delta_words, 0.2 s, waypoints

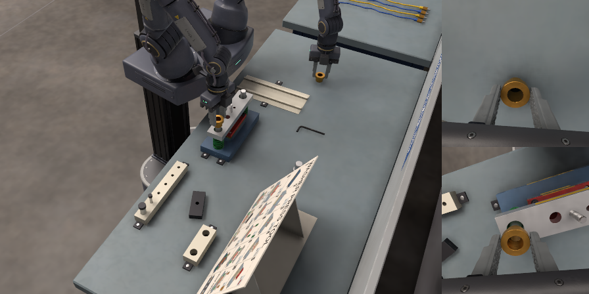R -12 1005 1049, 0 100 0, 64 0 76, 37. L 390 1132 1431, 0 100 0, 98 0 -18, 38. Base. Camera 1165, 0 74 68, 100 0 0

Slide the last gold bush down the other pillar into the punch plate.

R down 17 tipaway 0 close 37 L down 1 tipaway 0 close 38 B500500500
